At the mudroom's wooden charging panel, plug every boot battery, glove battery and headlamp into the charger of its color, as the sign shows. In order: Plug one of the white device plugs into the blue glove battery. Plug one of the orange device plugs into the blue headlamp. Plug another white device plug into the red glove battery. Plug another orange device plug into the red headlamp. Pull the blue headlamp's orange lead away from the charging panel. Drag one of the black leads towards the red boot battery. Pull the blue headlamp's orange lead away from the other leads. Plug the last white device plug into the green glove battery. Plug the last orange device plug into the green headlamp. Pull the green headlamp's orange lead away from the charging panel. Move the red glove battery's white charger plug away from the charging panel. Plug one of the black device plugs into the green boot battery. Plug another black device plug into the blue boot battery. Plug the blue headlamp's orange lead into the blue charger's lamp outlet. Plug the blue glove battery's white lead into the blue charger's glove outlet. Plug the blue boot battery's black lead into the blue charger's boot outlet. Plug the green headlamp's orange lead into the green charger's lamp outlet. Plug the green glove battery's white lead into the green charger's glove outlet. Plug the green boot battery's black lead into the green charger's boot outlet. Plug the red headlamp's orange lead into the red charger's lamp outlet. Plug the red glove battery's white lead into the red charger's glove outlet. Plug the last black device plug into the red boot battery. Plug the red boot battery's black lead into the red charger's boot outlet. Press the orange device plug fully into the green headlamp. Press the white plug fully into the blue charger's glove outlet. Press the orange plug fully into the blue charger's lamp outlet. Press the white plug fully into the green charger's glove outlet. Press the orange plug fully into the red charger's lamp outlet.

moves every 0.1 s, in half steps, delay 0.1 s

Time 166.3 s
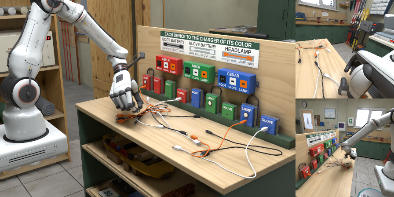C517 R490621605544589489477499403011t525543654i525590657m509562605r486557594l470556584e406502589

hold
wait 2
R502498497
hold
hold
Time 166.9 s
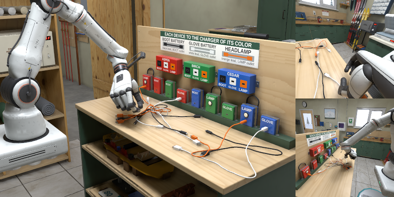C517 R490621605544589490477500403011t525543654i525590657m509562605r486557594l470556584e406502589

hold
R516506494500504500500
R535516487500508500500
R553524483500510500500
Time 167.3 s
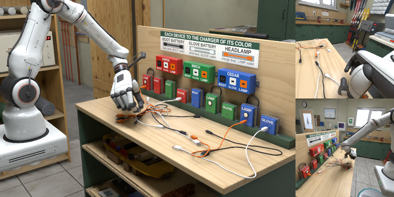C517 R493622605543589489475500403011t525543654i525590657m509562605r486557594l470556584e409504590

R562528479500512500500
R568532478498512499500
R565536479498512499500
R543540486500508500500
